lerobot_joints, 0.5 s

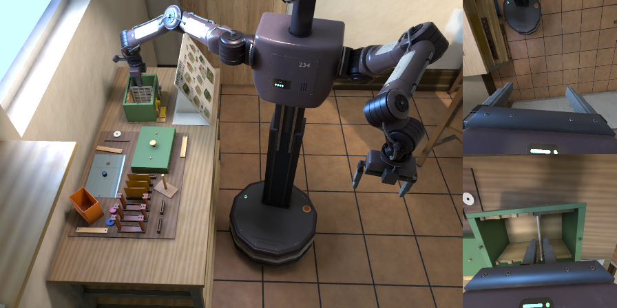R joints 90 123 -140 46 -49 33 -80, -129 -750 1006, 0 0 -100, -96 -27 0, 13. L joints 145 23 -146 73 -84 54 117, 543 285 1406, 0 0 -100, 0 100 0, 110. Torso joints 939. Base. Camera 1205 45 2266, -61 -15 -77, -24 97 -1
{"right_j1.pos": 89.7, "right_j2.pos": 122.7, "right_j3.pos": -140.1, "right_j4.pos": 45.6, "right_j5.pos": -49.1, "right_j6.pos": 32.6, "right_j7.pos": -80.2, "right_grip.pos": 12, "left_j1.pos": 145.1, "left_j2.pos": 22.8, "left_j3.pos": -146.1, "left_j4.pos": 72.9, "left_j5.pos": -83.9, "left_j6.pos": 54.1, "left_j7.pos": 117.1, "left_grip.pos": 100, "t1.pos": 939.2, "forward.pos": 0.0, "left.pos": 0.0, "turn_left.pos": 0.0}

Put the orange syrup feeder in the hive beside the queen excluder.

{"right_j1.pos": 85.2, "right_j2.pos": 124.6, "right_j3.pos": -132.4, "right_j4.pos": 48.0, "right_j5.pos": -53.6, "right_j6.pos": 31.3, "right_j7.pos": -82.7, "right_grip.pos": 12, "left_j1.pos": 145.0, "left_j2.pos": 22.7, "left_j3.pos": -146.1, "left_j4.pos": 72.8, "left_j5.pos": -83.9, "left_j6.pos": 54.2, "left_j7.pos": 117.1, "left_grip.pos": 100, "t1.pos": 939.0, "forward.pos": 0.0, "left.pos": -0.2, "turn_left.pos": 0.0}
